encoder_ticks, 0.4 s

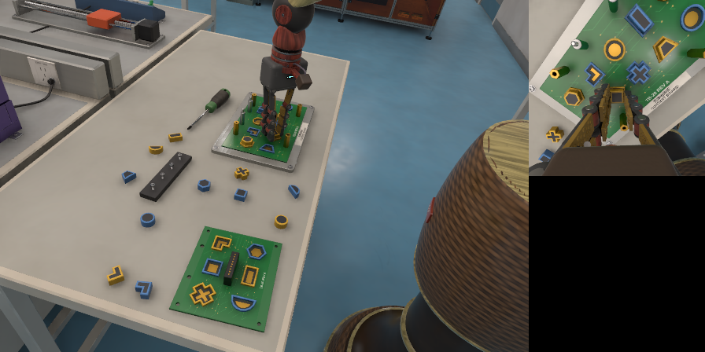R joints 6 27 35 89 0 29 29, 592 -54 38, 0 0 -100, -57 -82 0, 21. Torso joints 261. Camera 335 660 531, 27 -71 -65, -90 -43 11
2112,2360,2441,3058,2052,2375,2374,21,261

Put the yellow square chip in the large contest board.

2112,2362,2442,3057,2053,2374,2372,36,261
